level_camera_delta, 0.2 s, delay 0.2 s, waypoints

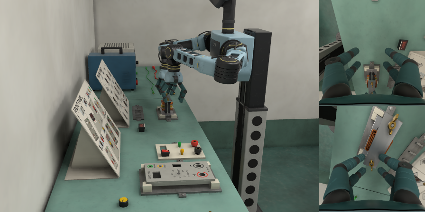R 42 521 1827, -1 100 0, -86 -1 -51, 28, tips 19 -22 131, 19 22 131, -19 22 131, -19 -22 131. L 68 474 1556, 0 100 0, -100 0 -9, 55, tips 19 36 131, 19 -35 131, -19 -35 131, -19 36 131. Base. Camera 635, 0 31 95, 100 -1 0

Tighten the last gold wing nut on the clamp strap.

R502500503501402499501t500500499i500500500m500500500r500499500 L500501500500500501501t500500500i500500500m500500500r500501500 B500500500
